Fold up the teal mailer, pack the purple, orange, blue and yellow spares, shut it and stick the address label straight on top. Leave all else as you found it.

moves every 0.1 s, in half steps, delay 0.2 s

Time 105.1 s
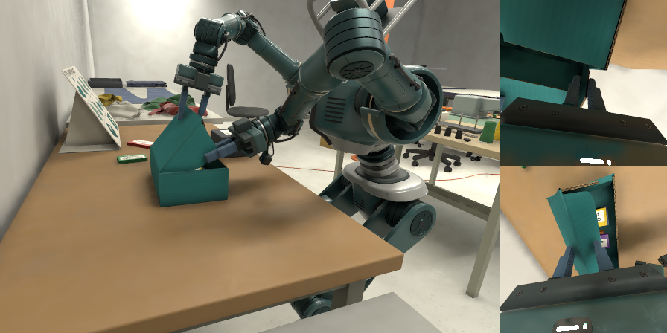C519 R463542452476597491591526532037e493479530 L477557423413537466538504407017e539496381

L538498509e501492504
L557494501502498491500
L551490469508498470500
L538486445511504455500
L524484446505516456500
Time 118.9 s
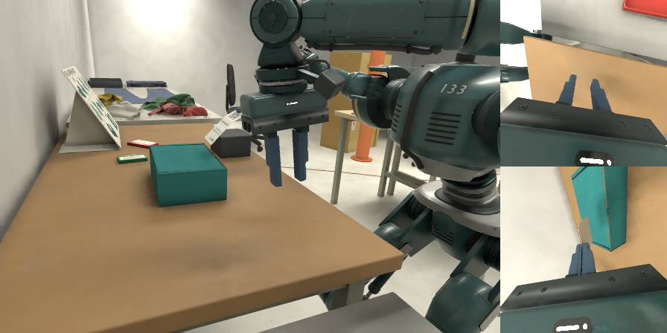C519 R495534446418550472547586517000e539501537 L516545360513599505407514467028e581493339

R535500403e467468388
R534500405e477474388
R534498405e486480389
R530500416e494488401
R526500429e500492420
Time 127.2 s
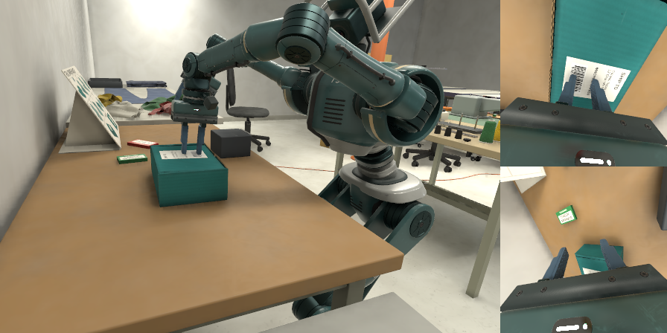C519 R451542498453586482581550530060e493498581 L465563452492600497406491466028e524491405

L533434440500500500540
L539448423500500500539e555466438
L544460416
L548466413
L548468413
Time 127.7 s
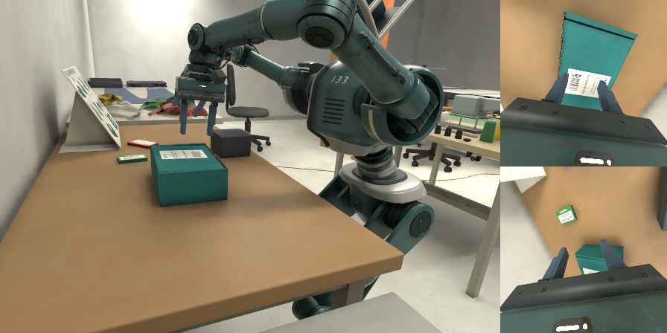C519 R451542498453586482581551530060e493498581 L472546438491600497406491466064e536482391

L546468413
L544468416500498498500
L543470418e562498455
L538474427
L532478445
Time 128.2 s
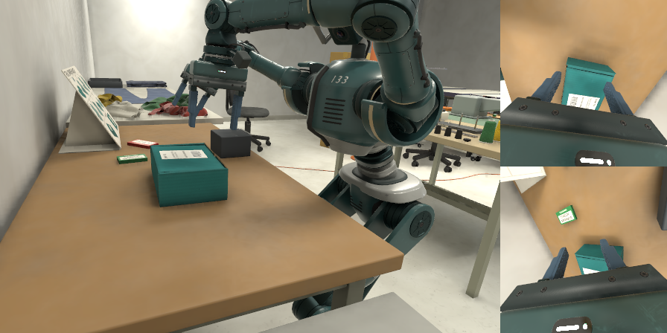C519 R451542498453586482581551530060e493498581 L484537415491600498407491465080e554482375

L522484459
L510492478
L503498493
hold
hold
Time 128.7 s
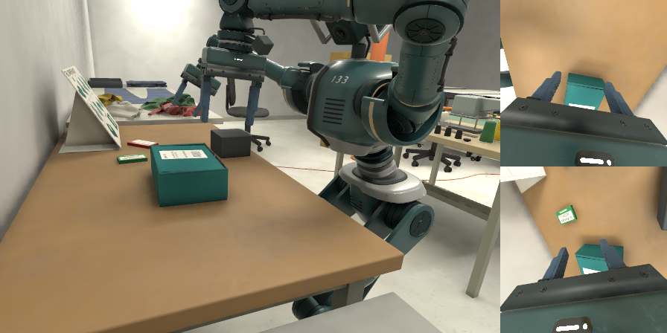C519 R452542498453586482581551530060e493498581 L491533404491600498407491465080e561483370

R507498535 L500500500
R517498572500500498500
R523498595
R525498601
R525496603
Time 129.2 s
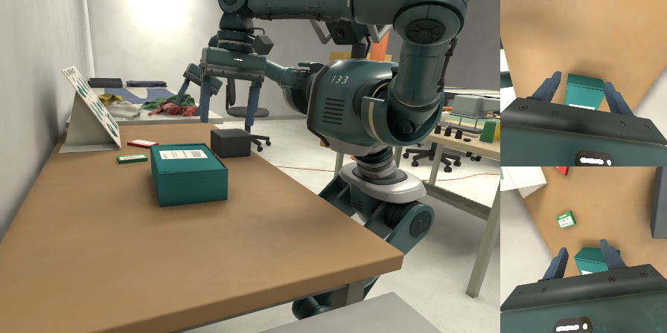C519 R453542505453587482581550530060e497502588 L491533403492600497407491465080e561483370

R525498601
R522498589
R519498572
R510500541
R503500516
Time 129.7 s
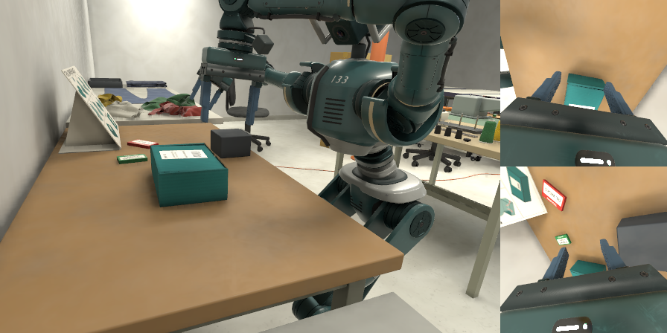C519 R460541534453586482581550530060e519521607 L491533404492600497407491465080e561483370

hold
hold
hold
hold
hold
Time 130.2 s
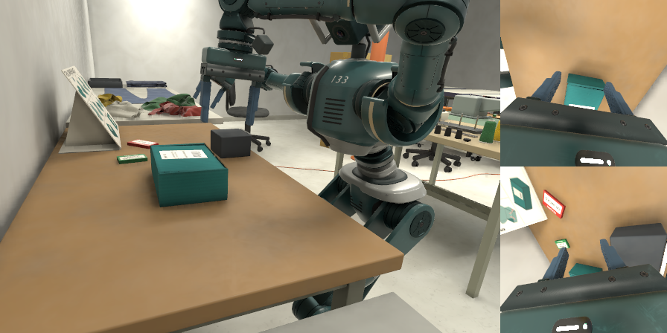C519 R461541537453587482581550530060e520522608 L491533403492600497407491465080e561483370

hold
hold
hold
hold
hold
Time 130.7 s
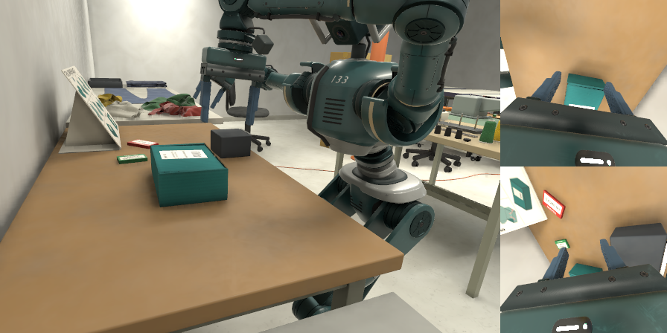C519 R461541537453587482581550530060e520522608 L491533404492600497407491465080e561483370

done
